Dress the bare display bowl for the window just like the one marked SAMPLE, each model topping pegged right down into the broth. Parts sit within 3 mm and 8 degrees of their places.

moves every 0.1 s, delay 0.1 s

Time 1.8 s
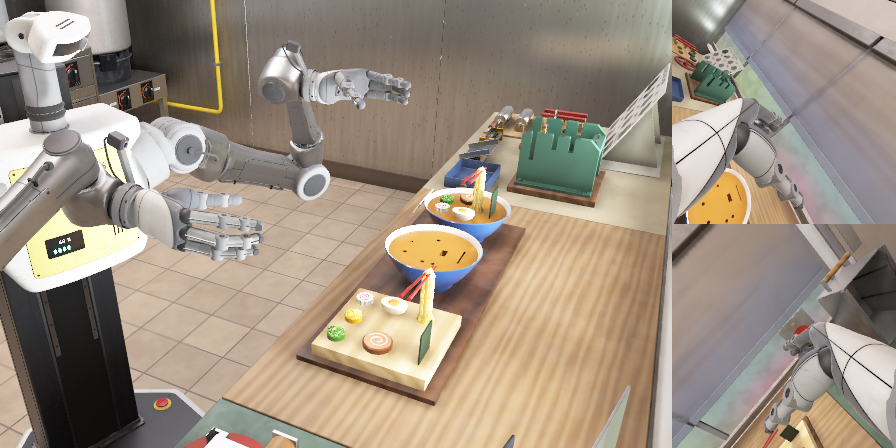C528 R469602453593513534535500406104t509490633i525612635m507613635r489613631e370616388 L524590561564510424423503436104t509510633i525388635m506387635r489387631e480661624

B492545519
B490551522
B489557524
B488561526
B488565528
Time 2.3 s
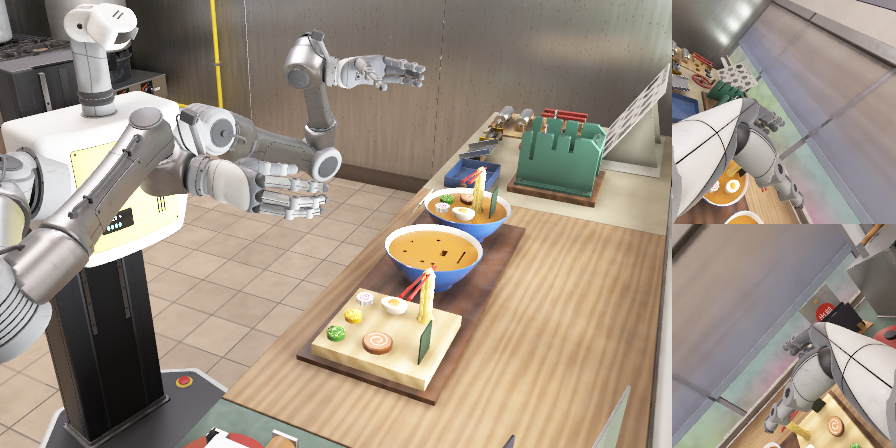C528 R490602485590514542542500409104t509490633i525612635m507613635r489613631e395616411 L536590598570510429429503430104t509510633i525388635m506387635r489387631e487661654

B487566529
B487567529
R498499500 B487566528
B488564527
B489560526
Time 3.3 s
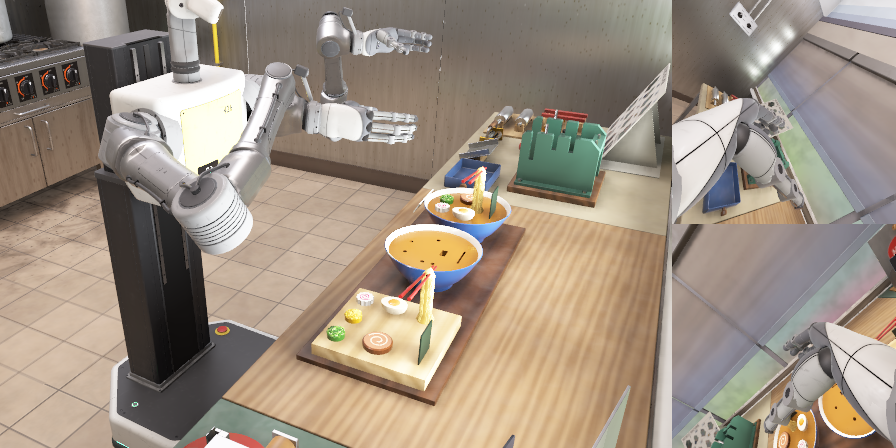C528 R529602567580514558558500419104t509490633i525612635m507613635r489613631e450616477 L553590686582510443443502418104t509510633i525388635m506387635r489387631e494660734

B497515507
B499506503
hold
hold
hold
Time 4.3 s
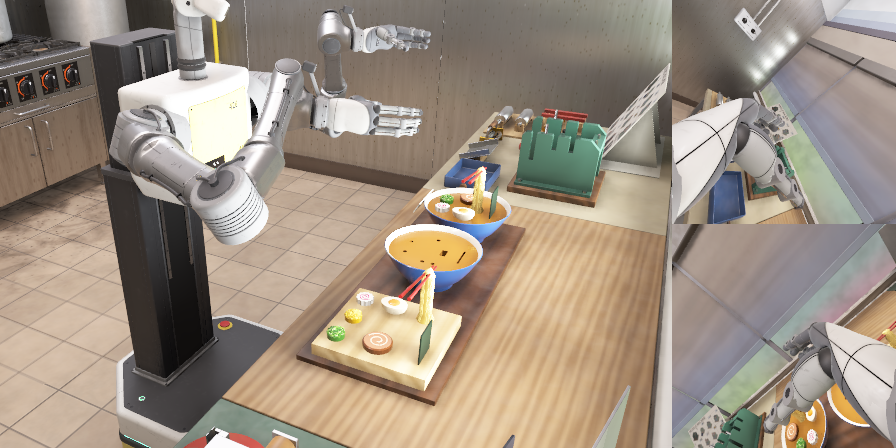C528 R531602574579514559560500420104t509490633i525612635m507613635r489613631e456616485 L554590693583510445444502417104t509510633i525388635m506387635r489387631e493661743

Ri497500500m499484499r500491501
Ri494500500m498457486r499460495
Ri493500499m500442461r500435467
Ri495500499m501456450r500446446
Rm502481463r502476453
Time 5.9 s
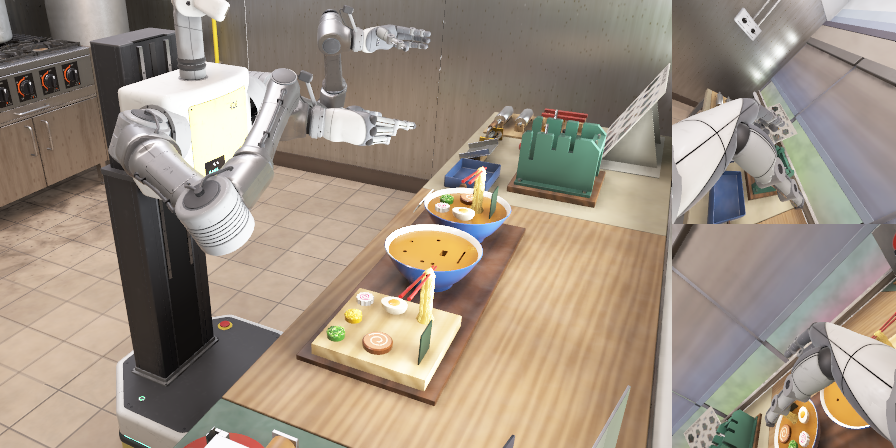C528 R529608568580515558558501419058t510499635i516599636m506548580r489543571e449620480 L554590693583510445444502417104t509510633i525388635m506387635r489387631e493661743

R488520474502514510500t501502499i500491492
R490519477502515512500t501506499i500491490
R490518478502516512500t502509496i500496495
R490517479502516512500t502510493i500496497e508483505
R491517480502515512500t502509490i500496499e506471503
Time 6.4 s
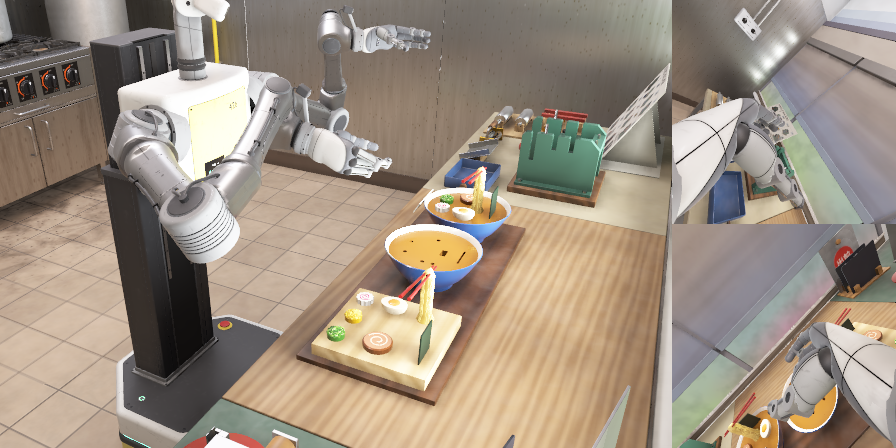C528 R523620552588529538535513407040t512509633i517583624m506548580r489543571e445620478 L554590694583510445444502417104t509510633i525388635m506387635r489387631e493661743

R491516479502515512500t502509492e504467504
R491516479502515513500t500504499i500497499e503472503
R491516478502516513500t500507502i501491498m500500498r500501498e503474503
R491517478502516513500t500498500i500500501m500499500r500501500e504473506
R491517479502515512500t500500497i499502501e502475505
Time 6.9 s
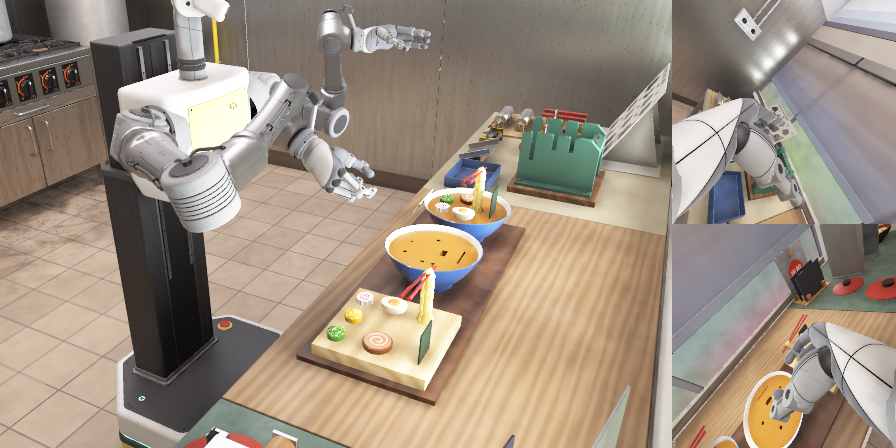C528 R519631540587547515504522403026t514520625i517577623m506548579r489543571e446606479 L554590693583510445444502417104t509510633i525388635m506387635r489387631e493661743

R491517479502515512500t500500497i499504501m500500501r500500501e501478504
R491517478502515513500t499500500i500499499e501479505
R492516477502515513500t500502500i500501500e501479506
R492515477502515512500i500501500e500480505
R492515477502515512500e501482506
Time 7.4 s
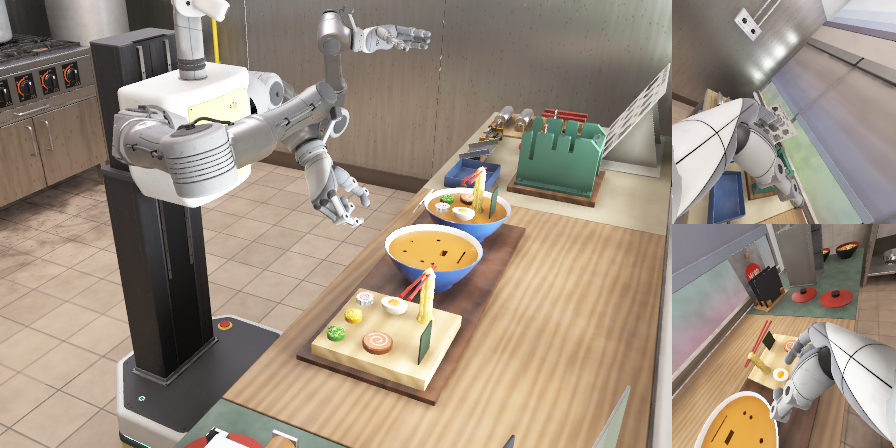C528 R514642527575566494472523407026t515521623i517578623m506547580r489544571e446593482 L554590693583510445445502417104t509510633i525388635m506387635r489387631e493661743

R491516477502515512500e502483507
R492516477502515512500e502485506
R492516477502515512500e503487506
R492516477502515512500e504488507
R492516477502515512500e506489508
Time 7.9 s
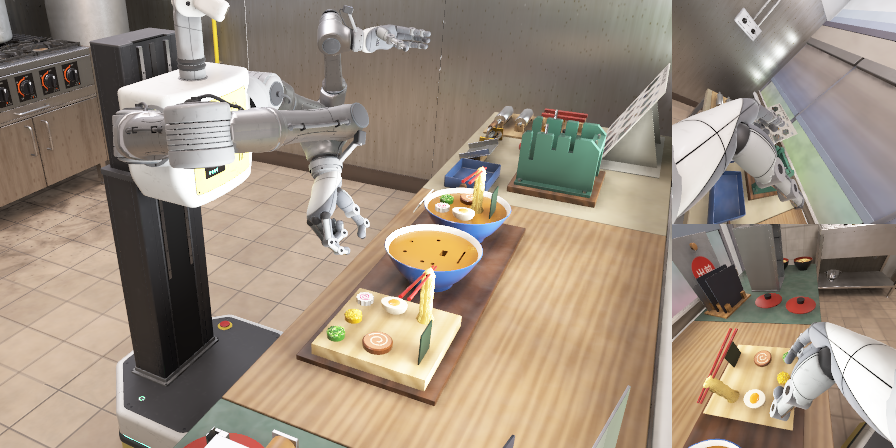C528 R509652514555581478442517420025t515522622i517579624m506547580r489544571e447585485 L554590693583510445444502417104t509510633i525388635m506387635r489387631e493661743

R492517476503514512500e506490508
R493517476503514512500e509491510
R493519476502515512500e511497509
R492523474502514511500e510509503
R490528472502512510500
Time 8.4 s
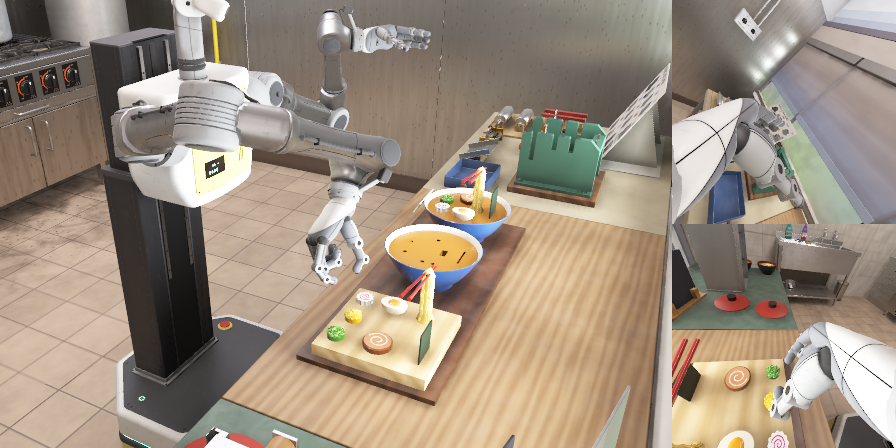C528 R505662500527591469420504440025t515522622i517579624m506547580r489544571e450580489 L553590693583510445445502417104t509510633i525388635m506387635r489387631e493661743

R490529474501508506500
R492526481500504502500
R495519489
R497513495
R498509498
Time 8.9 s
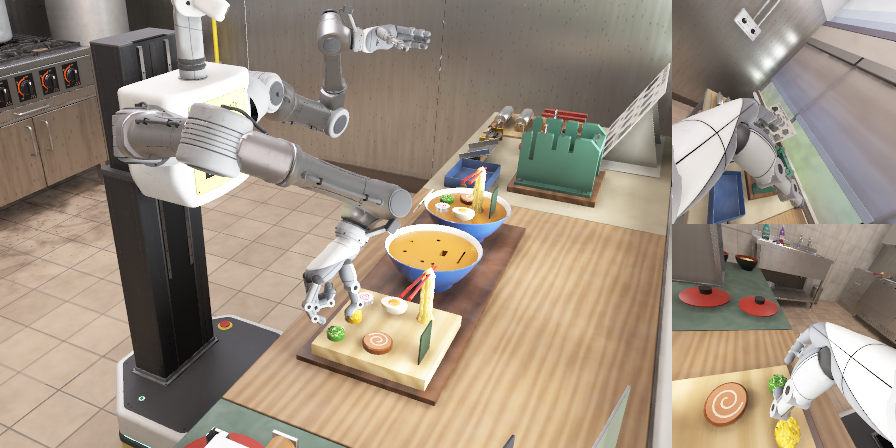C528 R501676489514594468413497451025t515522622i517579624m506547580r489544571e452589486 L553590693583510445444503417104t509510633i525388635m506387635r489387631e493661743

R498506499
hold
R499500500
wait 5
R498499500
hold
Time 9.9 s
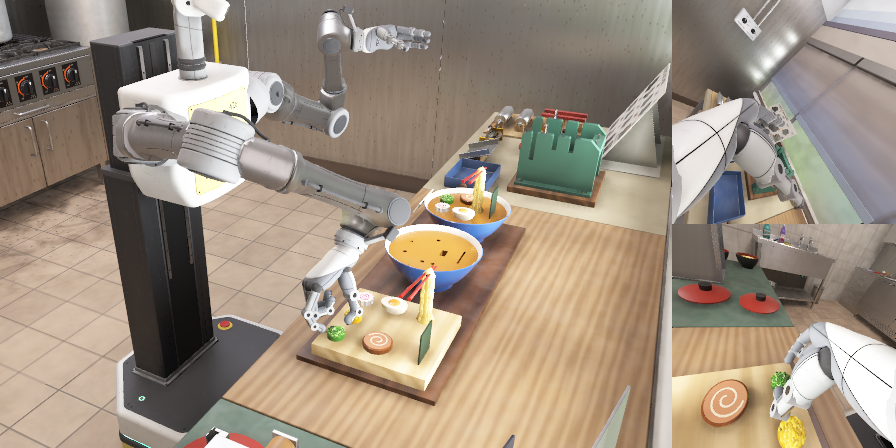C528 R500679488514594468413497451025t515522622i517579624m506547580r489544571e452591486 L554590693583510445444502417104t509510633i525388635m506387635r489387631e493661743

hold
hold
R499507500
R500514500500500501500
R500513500
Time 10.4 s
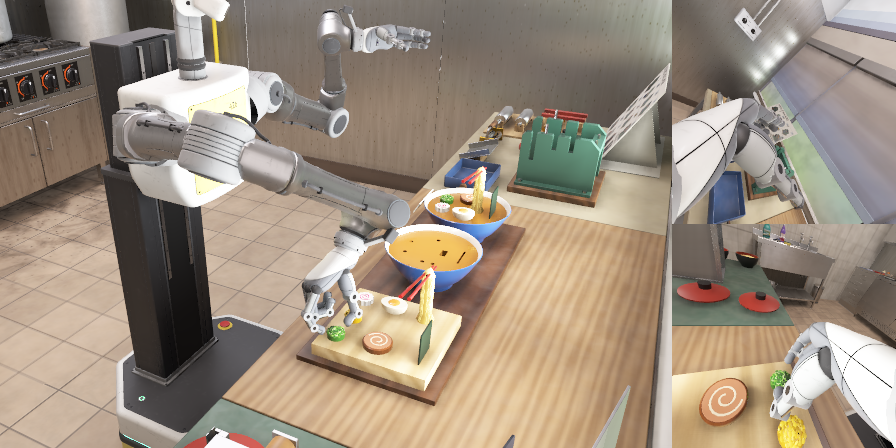C528 R500681489514594468413497451025t515522622i517579624m506547580r489544571e452591486 L553590693583510445444502417104t509510633i525388635m506387635r489387631e493661743

R499509501
hold
hold
R498502499t500501501i500498500
Rt501504501i501495500
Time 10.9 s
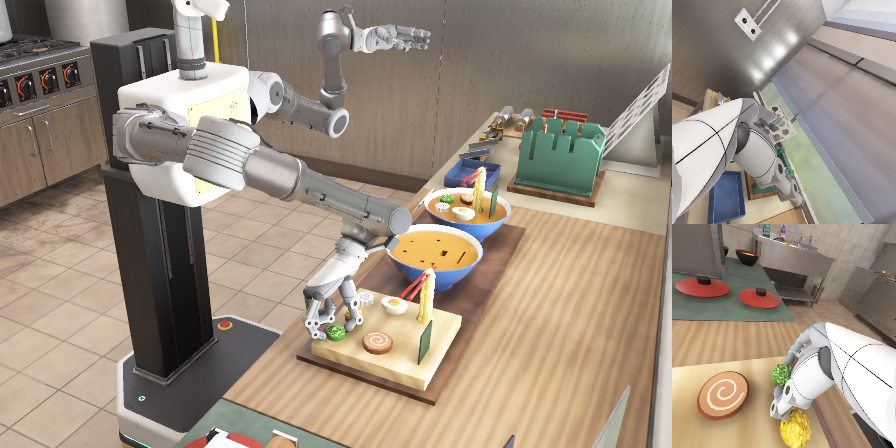C528 R500684489514594468413496451024t515523622i517579624m506547580r489544571e454594487 L553590694583510445444502417104t509510633i525388635m506387635r489387631e493661743

hold
R498502499500500500500t501504500i501495500
Rt501504500i500495500
Rt501504501i499500500
Rt500501500i500498499
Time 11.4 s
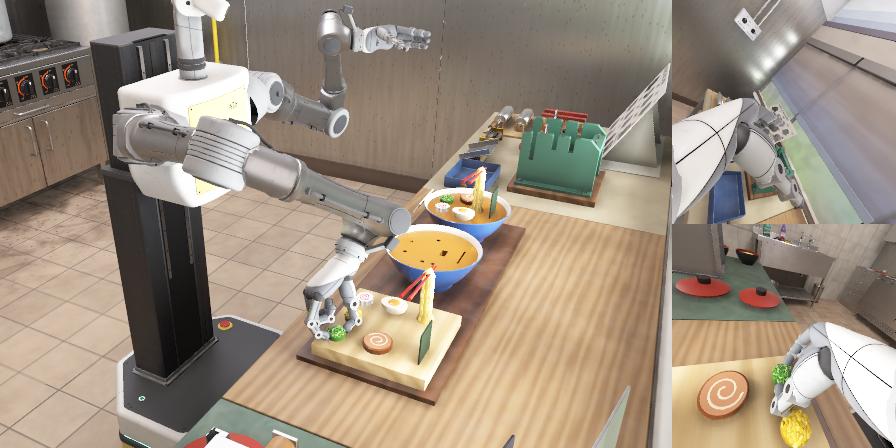C528 R501684489514594468413497451018t516526621i518573624m506547580r489544571e454594486 L553590693583510445444502417104t509510633i525388635m506387635r489387631e493661743

Rt500504500i501495498m500500498r500500498
Rt500507499i501491497m500500496r500500497
Rt500508499i501491497r500500497
R498500499t500509499m500500497r500500497
R498495499t500509499m500500497r500500497
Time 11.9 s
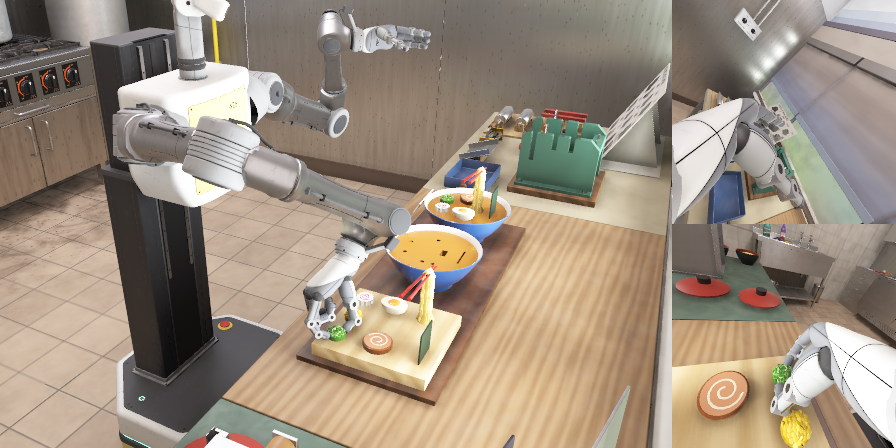C528 R501684489514594468413497451016t516527621i518572623m506547576r489544568e454594486 L553590693583510445444502417104t509510633i525388635m506387635r489387631e493661743

R498488499t500508499m500500497r500500497
R499482500t500506499i501494499m500500497r500501497
R500479502t500503499i501497499m501500497r500501497
R505477511t500503499
R512475522t500503499m500501499r500501499e514482517
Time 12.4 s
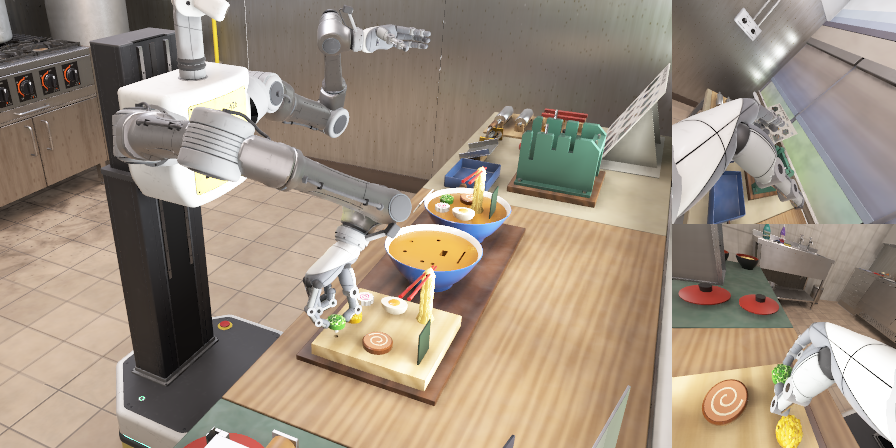C528 R501677490514594468413496451017t516527622i518573624m507547571r489545563e452590486 L553590693583510445444502417104t509510633i525388635m506387635r489387631e493661743

R519477532t500504499i500496499e524480527
R523479539t500504499e528480533
R524482542t500504499e529484536
R524483542t500504500e528489536
R524484543e527488540
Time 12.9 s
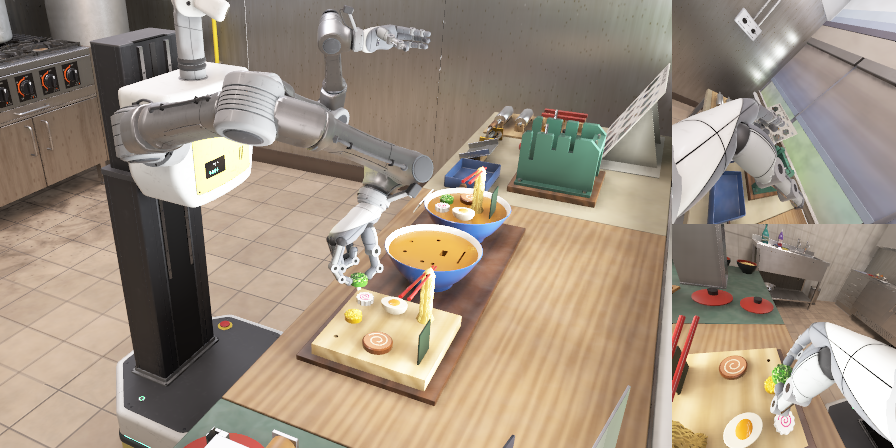C528 R512665509513594468413496451017t516527622i518573624m507548571r489546563e464580501 L554590694583510445445502417104t509510633i525388635m506387635r489387631e493661743

R524486543501499500500t500504499e525491540
R525488543t500505498i501495498
R526492543t500506498i501494498m500500499r500500499e524501541
R526497544t500507499i501493498m500500498e524502546
R525500544t500508499i501492498r500501498e523509545
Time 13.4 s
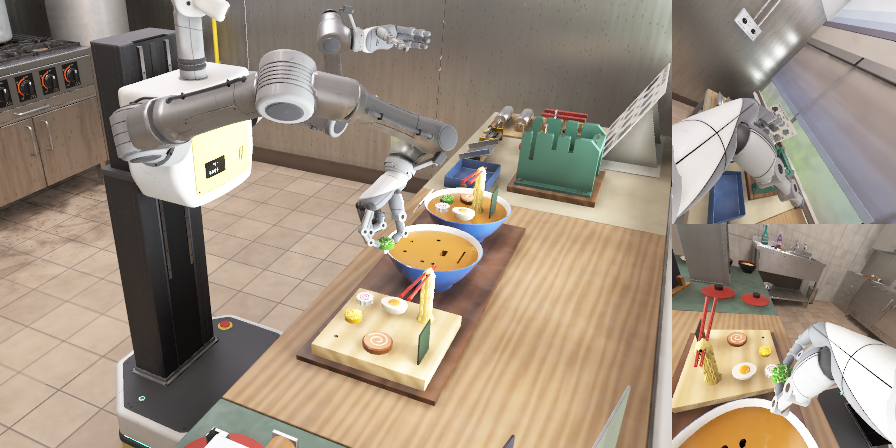C528 R527659533513594469413496451017t516527622i518573623m507548570r489546562e477577522 L554590693583510445445502417104t509510633i525388635m506387635r489387631e493660743

R524504543t500508498i501491497m500500498
R523507540t500508498
R518509532t500508498
R512509523t500508498
R508508515t500508498
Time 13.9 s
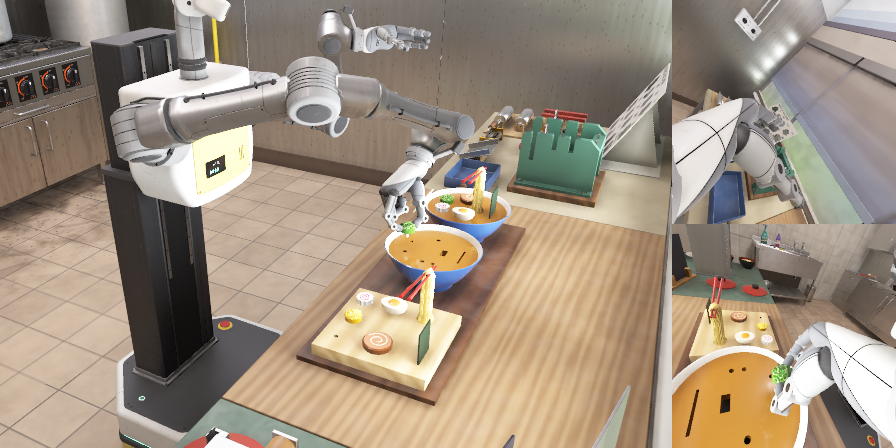C528 R539663555513594469413495451016t516528622i518572624m507548568r489547560e488585544 L554590694583510445445502417104t509510633i525388635m506387635r489387631e493660743

R504506509t499507499i501493498
R502505504t499506499i501494498
R500504501t499503499i501496499
R499502500t499503499m500500502r500499501
Rt499504499r500499502
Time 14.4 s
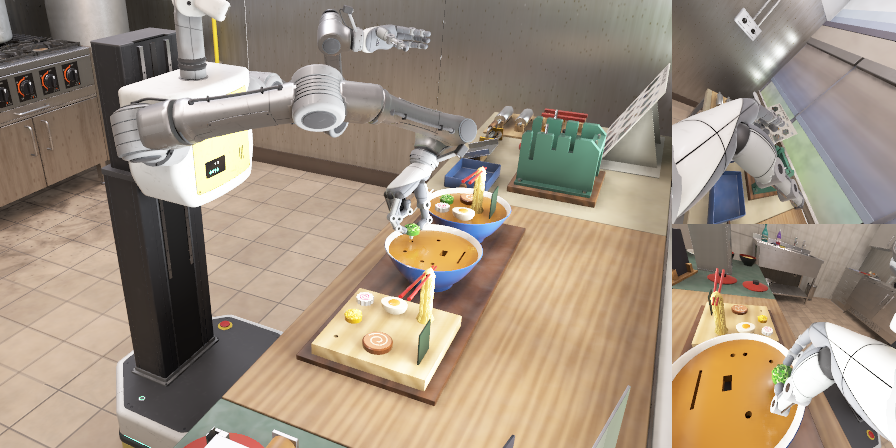C528 R542666558513594469413496450017t516527622i518572624m507548568r489547561e490589549 L554590693583510445444502417104t509510633i525388635m506387635r489387631e493660743

Rt499504499m500500502
Rt499504499m500500502
Rt499504499
R498501499498499498500t499504499r500499501
R498503499497498497500t499504499
R498504499498499498500t499504499
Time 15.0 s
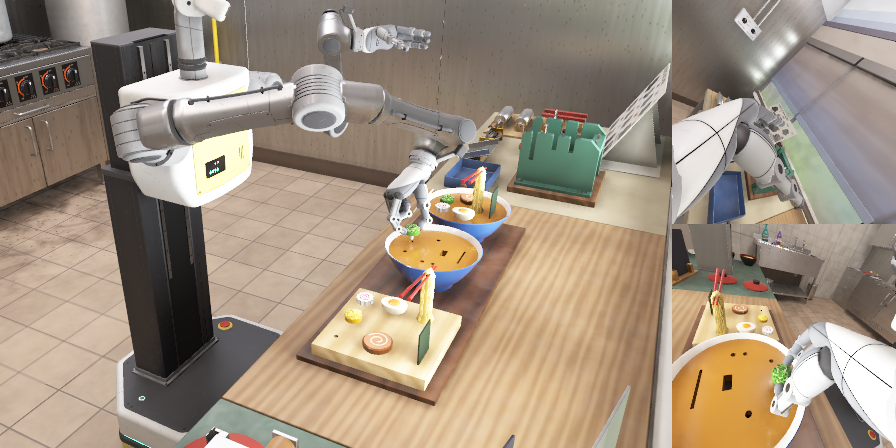C528 R542666558515594468414497450017t516527622i518572624m507548571r489546563e490589549 L554590693583510445444502417104t509510633i525388635m506387635r489387631e493660743

R498504500t499504499
R499504500t499504499
R499504499t499504499
Rt499504499
Rt499504499i500497499
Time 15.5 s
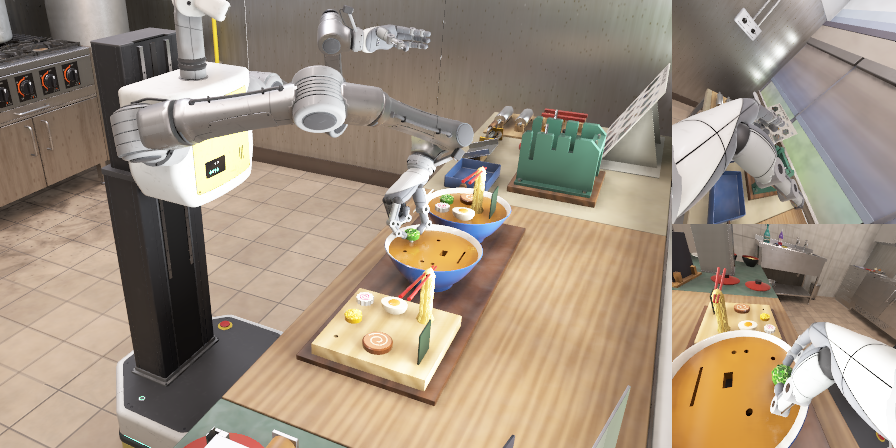C528 R542669558517593466414497449017t516527622i518572624m507548571r489545563e490590550 L554590693583510445444502417104t509510633i525388635m506387635r489387631e493660743

Rt499504499
Rt499504500
R498499500499500500500t499504500
R498502500t500504499i501496499
R499504500498501500500t500504499i501496499
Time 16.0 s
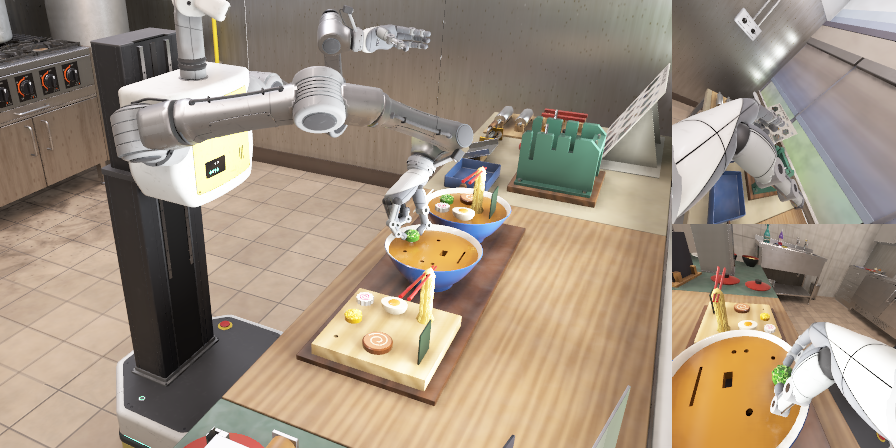C528 R542669558517593466414497449016t516528622i518572624m507548571r489545563e490590550 L554590693583510445444502417104t509510633i525388635m506387635r489387631e493660743

R499505500
R498504499t500503500i500497499
R498503499t500501500i500499500
Rt500500499i500501500
Rt500500499
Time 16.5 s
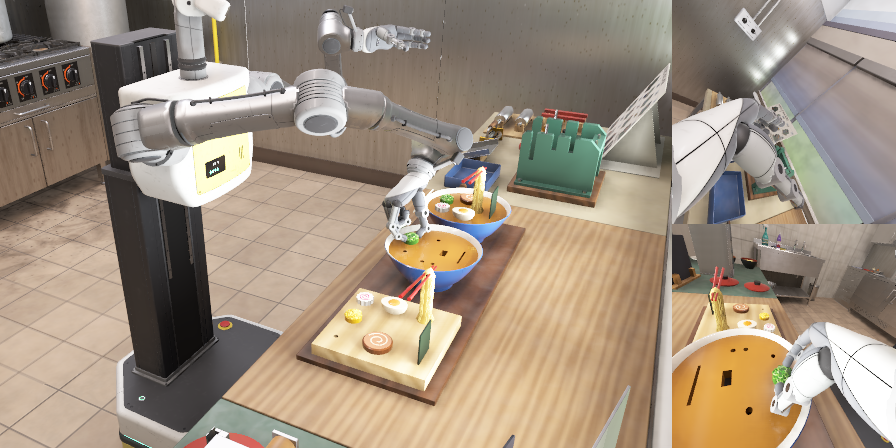C528 R542671558516592464413496450016t516527622i518571623m507548571r489545563e491592551 L553590694583510445444502417104t509510633i525388635m506387635r489387631e493660743

Rt500499500i499502501
Ri499502501
Rt499497500i499504500
R499494499i500504500
R498488499t500497500
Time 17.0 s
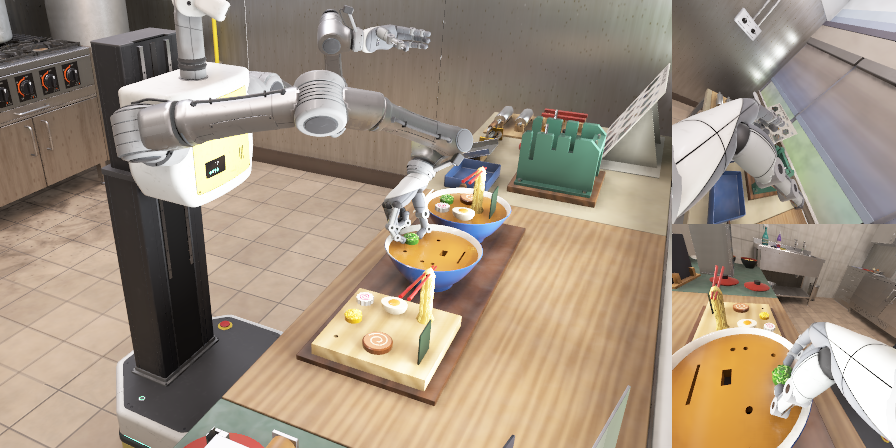C528 R542672558516592464413496450020t515525622i517574624m507548571r489545563e491592551 L554590693583510445444502417104t509510633i525388635m506387635r489387631e493660743

R498481499t500499500i500502500m500499503r500499503
R497476498t500501501m500499506r500499505
R495476495m500500506r500499506
R494479493m500500505
R495485493m500500503r500500503
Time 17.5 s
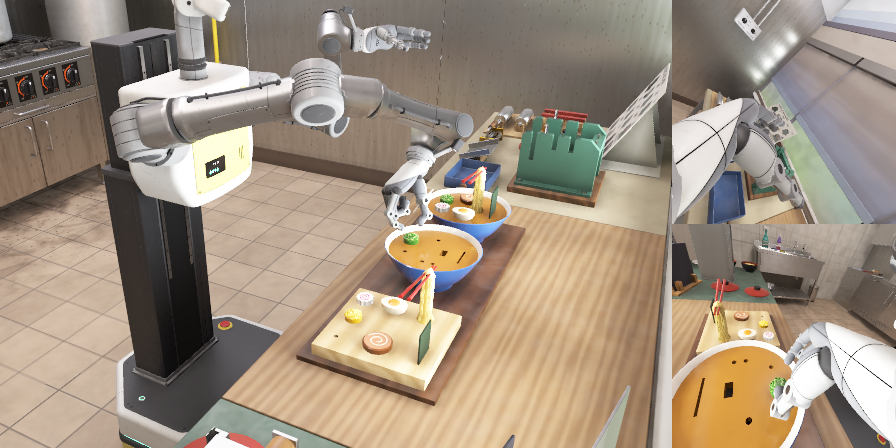C528 R541662557516592464414496450023t515523622i517578624m507547577r489544568e489586549 L554590694583510445444502417104t509510633i525388635m506387635r489387631e493660743

R496492495
R497497497m500500501
hold
hold
hold
Rt499498503i499504505
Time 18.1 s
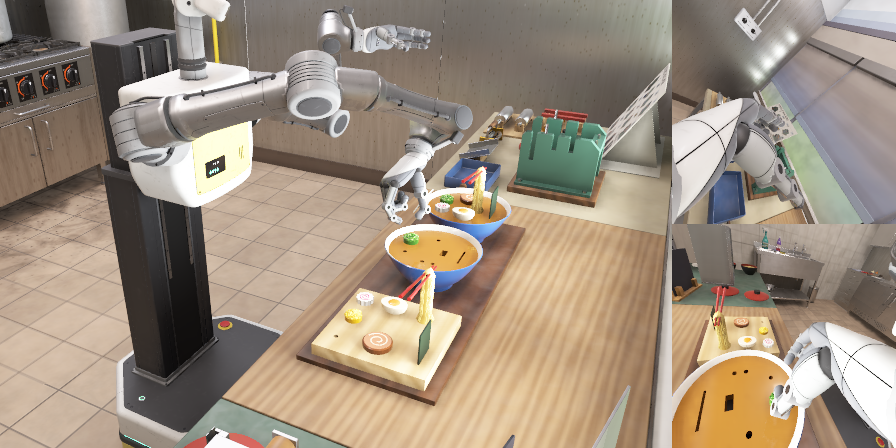C528 R540658555516592464413496450022t515524623i517578624m507547580r489544571e488582547 L554590693583510445444502417104t509510633i525388635m506387635r489387631e493660743

Rt497489509i498515510
Rt495476511i499526510
Rt495473507i500526505
Rt496479501i501514501
Ri501507499
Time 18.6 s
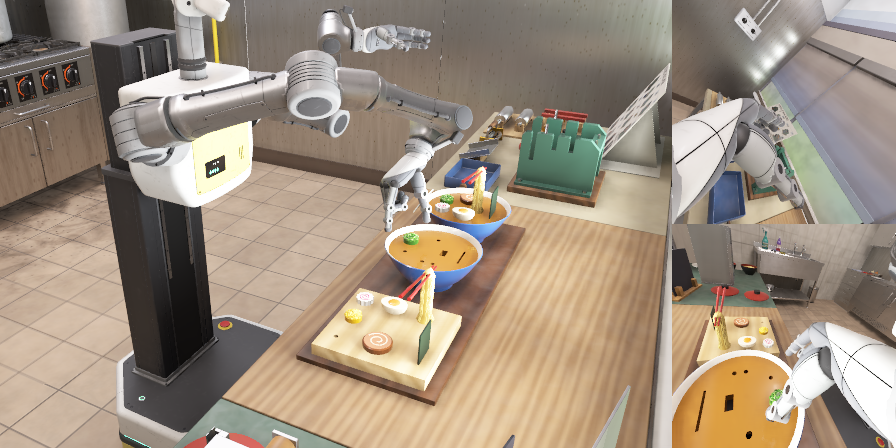C528 R540658555516592464413496450065t510497635i516609635m507547580r489544571e488582547 L554590693583510445444502417104t509510633i525388635m506387635r489387631e493660743

Rt499495499
hold
R498498499t500502500i500495501
R493497493500499500500t501506501i500491501
R488497486500498499500t502509501i500490501
R485498480500492498500t502509501i500490500
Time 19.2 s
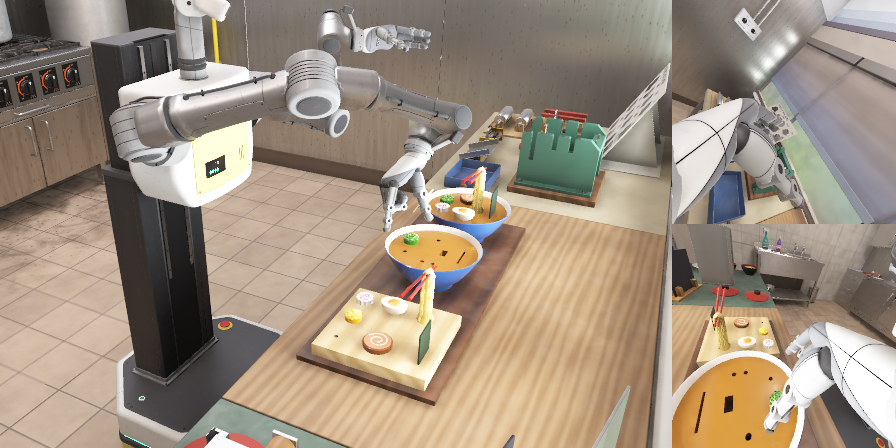C528 R539658554516592464414495450068t509492633i516606635m507547580r489544571e487581546 L554590694583510445444502417104t509510633i525388635m506387635r489387631e493660743

R483500479500486497500i500490500
R483500481499484497500t501505499i500490500e485478481
R485500483499484497500t501507500i499490500e485480484
R485501484500483497500t502509500i500490500
R485501484500483497500t502510500i500489500
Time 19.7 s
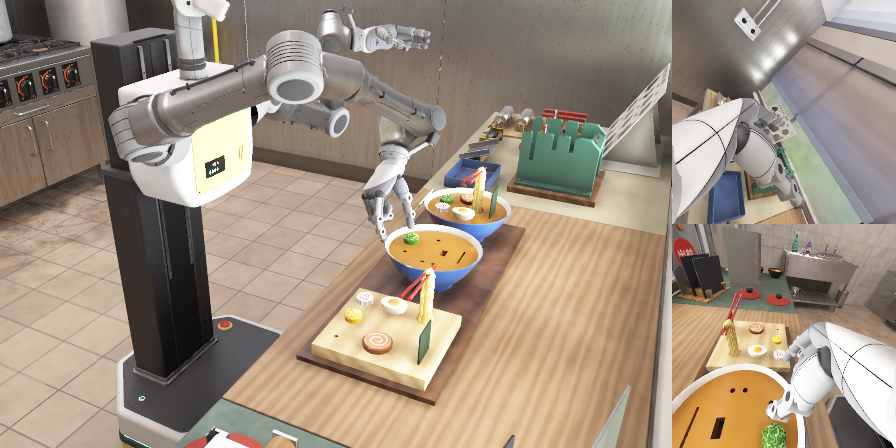C528 R531658544530590469428499430048t511505634i516590636m507547580r489544571e479570534 L553590693583510445444503417104t509510633i525388635m506387635r489387631e493660743

R485502484499484497500t501509500i500495500
R486502484499484496500t502509500i500495500
R486502484499483496500t501509500
R485503483499483497500t500498500i500498500
R486504483500483497500t500501499i501494499m500500499r500500499
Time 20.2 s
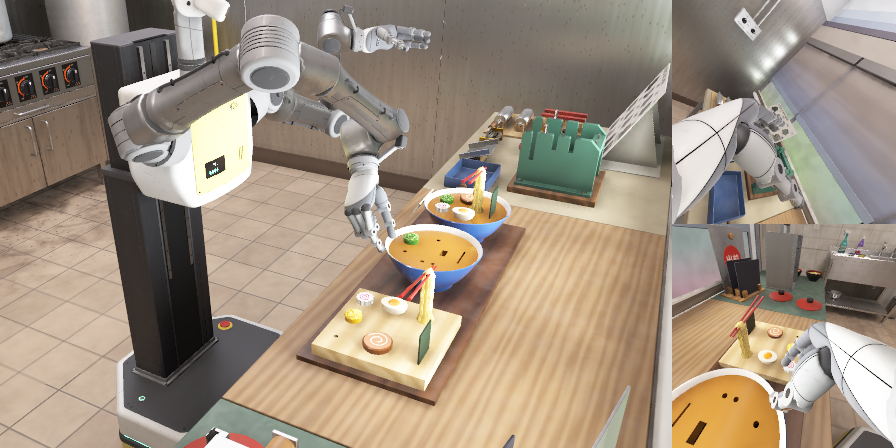C528 R525659536545587480455503411027t513519634i516579636m507547580r489544571e470562523 L554590693583510445444502417104t509510633i525388635m506387635r489387631e493660743

R487505484500483497500t500501500i500499500m500500501r500500501
R487506484499483496500t501505500m500500501
R487507484499483496500t500502500i499500500r500500501e484496483
R488509485499484497500t500506499i500494499m500500498r500500498
R489510485499484496500t500502500i500501500m500500499r500500499
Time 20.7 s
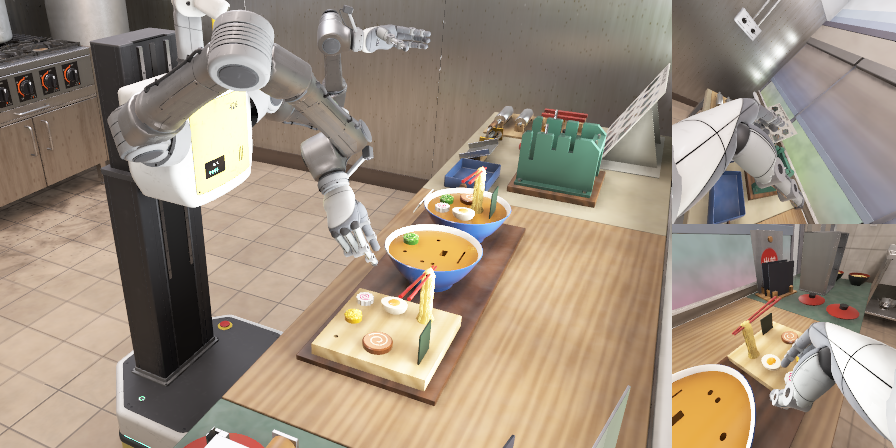C528 R519663527554584496487504401024t514522634i516577636m507547580r489544572e459559511 L554590693583510445444502417104t509510633i525388635m506387635r489387631e493661743

R489512485500483496500m500500501
R489513485500484496500m500500501r500500501
R490516486499487497500
R492517487499492498500
R495515491500496499500
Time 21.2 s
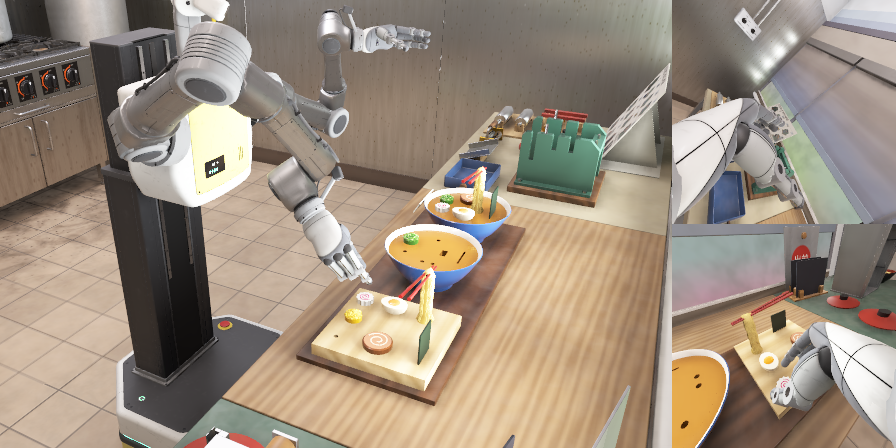C528 R514670520559580512517502401023t514523634i517578636m507547580r489544571e451563499 L553590693583510445444503417104t509510633i525388635m506387635r489387631e493661743

R497511495
R498507498
R499504499
R500502499
hold
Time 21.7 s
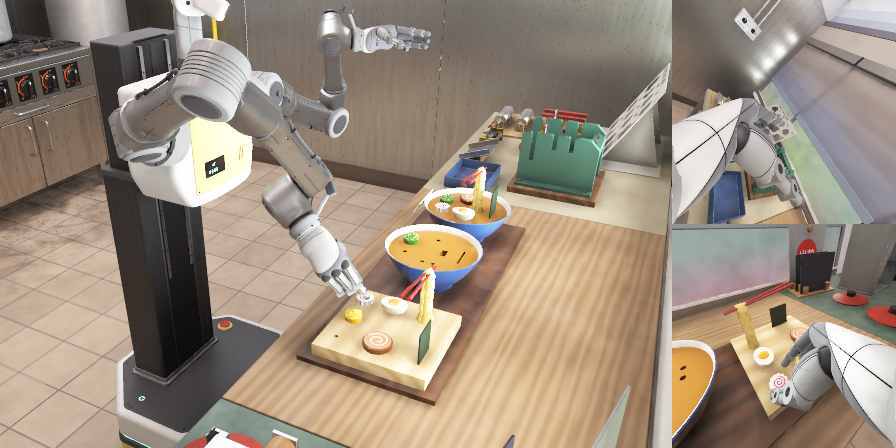C528 R513676518559580514520502402023t514523634i517578636m507547580r489544571e451567496 L554590693583510445444502417104t509510633i525388635m506387635r489387631e493661743

hold
hold
R500507500e508506504
R502515500
R503515500
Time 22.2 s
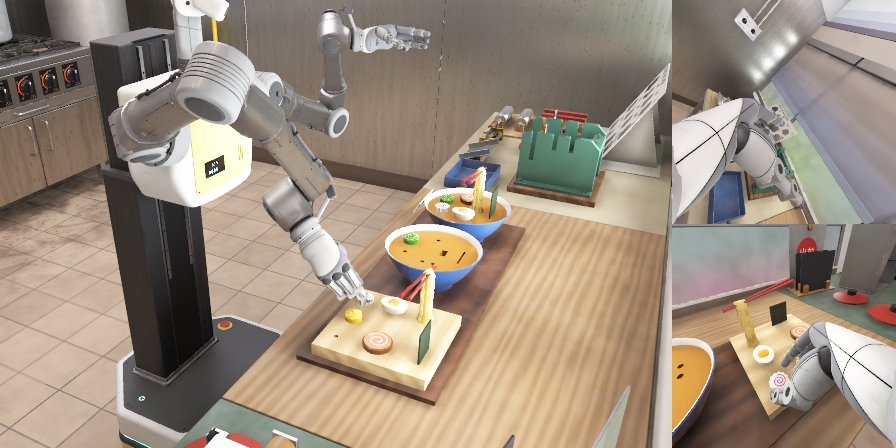C528 R513679518559580514520502402023t514523634i517578636m507547580r489544571e452568496 L553590693583510445444502417104t509510633i525388635m506387635r489387631e493661743

R502509500
R499504500
hold
Rt500503500i499496500
Rt501504500i500495500
Ri500494500
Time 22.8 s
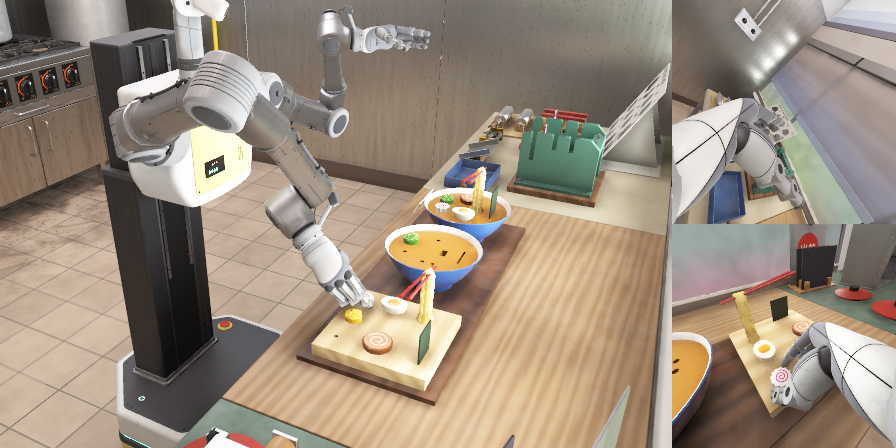C528 R514681518559579514520502402022t514524634i517578636m507547580r489544571e455572496 L553590694583510445444502417104t509510633i525388635m506387635r489387631e493661743

Rt501505500i500493499
Ri500494500
Ri500499500
Rt501505500
Rt501506500
Rt501506500
Rt501507500
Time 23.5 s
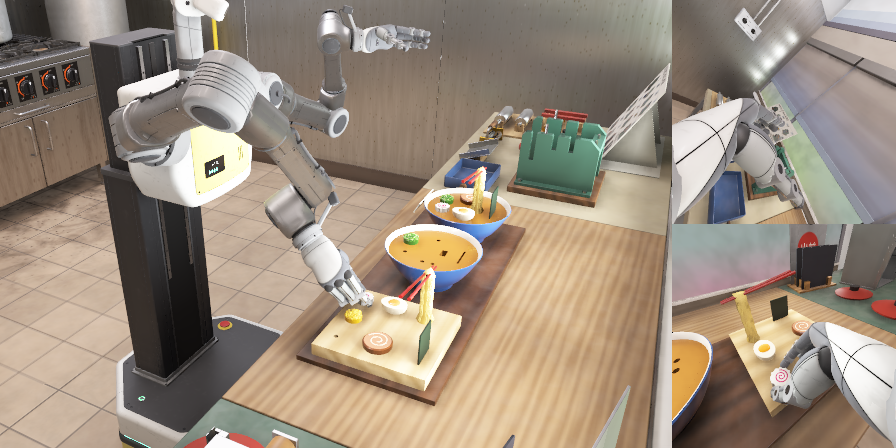C528 R514681518559580515520503402018t514526635i517574636m507547580r489544571e454572496 L553590694583510445444502417104t509510633i525388635m506387635r489387631e493661743

Rt501508499
hold
Rt501509499
Rt501504499i500497499
Rt501510498i500490498m500500499r500500499
Rt502517495i502484496m500500496r500500497
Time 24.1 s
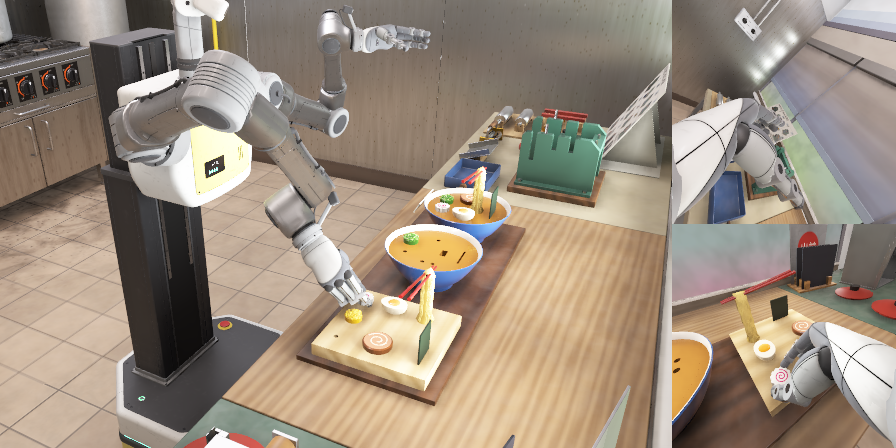C528 R514681518559580515520503402017t515528635i517574636m507547580r489544571e454572496 L553590694583510445444502417104t509510633i525388635m506387635r489387631e493661743

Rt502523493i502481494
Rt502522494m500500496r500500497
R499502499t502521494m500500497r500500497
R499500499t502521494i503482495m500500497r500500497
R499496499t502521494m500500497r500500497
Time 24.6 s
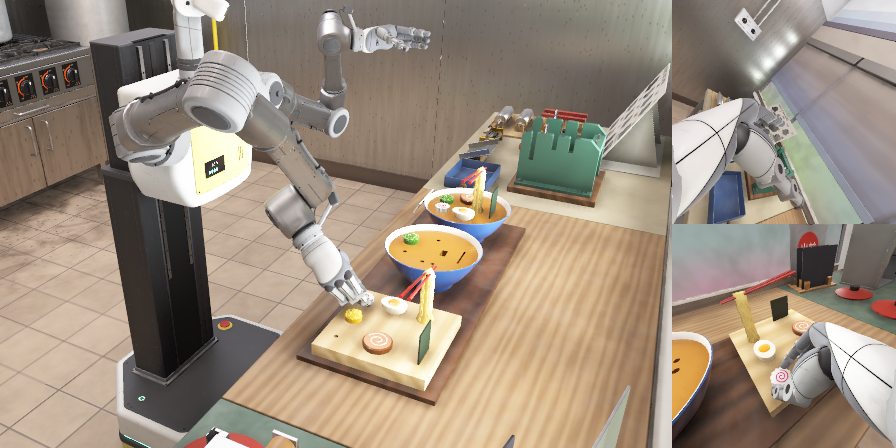C528 R514681518559580514520503402014t515529634i516572635m507547574r489544567e454572496 L553590694583510445444502417104t509510633i525388635m506387635r489387631e493661743

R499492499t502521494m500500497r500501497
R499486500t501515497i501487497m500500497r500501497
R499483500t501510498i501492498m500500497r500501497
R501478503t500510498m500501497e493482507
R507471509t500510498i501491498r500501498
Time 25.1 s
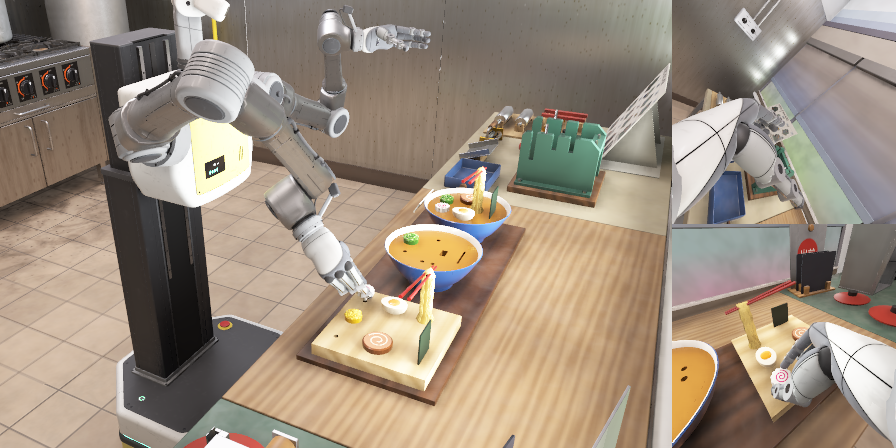C528 R515675518559580514520502402015t515529635i516573636m507547569r489545562e452568497 L553590693583510445444502417104t509510633i525388635m506387635r489387631e493661743

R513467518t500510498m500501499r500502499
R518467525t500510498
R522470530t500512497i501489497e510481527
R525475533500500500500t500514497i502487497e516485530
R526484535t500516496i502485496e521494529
